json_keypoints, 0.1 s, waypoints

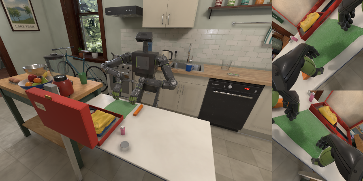R 477 -86 835, 4 1 -100, 98 18 4, 46, tips 15 16 124, 21 77 125, 4 77 126, -13 78 122, -28 80 109. L 482 87 835, 3 -1 -100, -98 19 -3, 46, tips 15 -16 124, 21 -77 125, 3 -77 126, -12 -78 122, -27 -80 109. Base. Camera 1374 561 1469, -80 -40 -45, -45 89 1
{"right": {"points": [472.9, -87.1, 954.6, 444.8, -92.1, 833.5, 509.4, -79.9, 835.8], "thumb": [15.0, 16.4, 124.5], "index": [20.7, 77.1, 125.2], "middle": [3.5, 77.3, 125.6], "ring": [-12.8, 77.6, 121.6], "little": [-27.6, 79.6, 109.0]}, "left": {"points": [478.4, 87.4, 954.7, 450.1, 92.8, 833.7, 514.6, 80.3, 835.9], "thumb": [15.1, -16.2, 123.9], "index": [20.6, -77.0, 125.1], "middle": [3.4, -76.8, 125.7], "ring": [-12.3, -77.7, 121.7], "little": [-27.5, -79.5, 109.5]}, "base": [0.0, 0.0, 0.000]}

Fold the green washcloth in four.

{"right": {"points": [475.0, -88.0, 952.9, 445.6, -92.4, 832.0, 510.9, -80.1, 834.0], "thumb": [14.2, 16.1, 124.3], "index": [21.3, 77.7, 126.0], "middle": [3.6, 77.3, 125.6], "ring": [-12.7, 77.8, 121.8], "little": [-27.5, 79.7, 108.9]}, "left": {"points": [480.4, 86.9, 952.6, 452.0, 92.4, 831.6, 516.5, 79.8, 833.8], "thumb": [13.7, -15.3, 123.8], "index": [21.0, -77.7, 125.6], "middle": [3.5, -76.9, 125.7], "ring": [-12.3, -77.5, 121.8], "little": [-27.4, -79.7, 109.4]}, "base": [-0.1, -0.1, 0.000]}
